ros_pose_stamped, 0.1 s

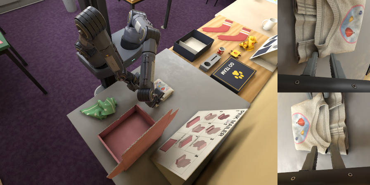R 415 -51 42, 37 55 -75, 0 -81 -59, 26. L 545 -46 39, 6 59 -80, 0 81 59, 26. Base. Camera 784 -478 832, -39 39 -83, 69 73 2
right_pose: {position: {x: 0.4153, y: -0.0513, z: 0.0417}, orientation: {x: -0.933, y: 0.061, z: -0.180, w: 0.305}}
right_gripper: {position: 0.0261}
left_pose: {position: {x: 0.5446, y: -0.0463, z: 0.0387}, orientation: {x: 0.011, y: 0.950, z: 0.311, w: 0.026}}
left_gripper: {position: 0.0257}
base: {forward: 0.0000, left: 0.0000, turn_left: 0.000}

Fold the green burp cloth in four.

right_pose: {position: {x: 0.4152, y: -0.0542, z: 0.0434}, orientation: {x: -0.932, y: 0.059, z: -0.183, w: 0.306}}
right_gripper: {position: 0.0281}
left_pose: {position: {x: 0.5446, y: -0.0484, z: 0.0403}, orientation: {x: 0.011, y: 0.951, z: 0.308, w: 0.027}}
left_gripper: {position: 0.0277}
base: {forward: -0.0001, left: 0.0000, turn_left: 0.000}
